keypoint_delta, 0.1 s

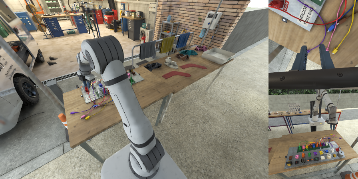R -360 495 551, -24 97 -2, 88 21 -42, 24. Base. Camera 708, 0 70 72, 100 0 0

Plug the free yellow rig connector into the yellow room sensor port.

R525515478486494475481493467 B500500500
